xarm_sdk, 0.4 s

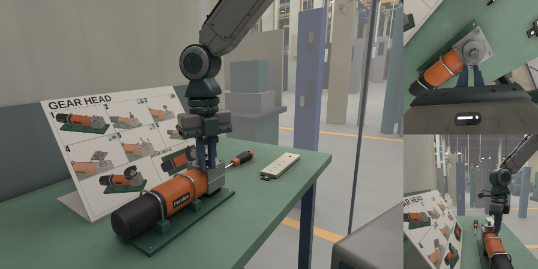R 447 261 104, 0 -1 -100, -20 -98 1, 12. Base. Camera -10 522 313, 85 -47 -25, -49 -87 -6
arm.set_servo_cartesian([446.7, 261.1, 103.8, 179.6, -0.1, -11.3])
arm.set_gripper_position(94)
base.move(0.0, 0.0, 0.0)

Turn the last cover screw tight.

arm.set_servo_cartesian([447.4, 258.3, 104.2, 180.0, 0.2, 2.8])
arm.set_gripper_position(91)
base.move(-0.1, 0.0, -0.1)
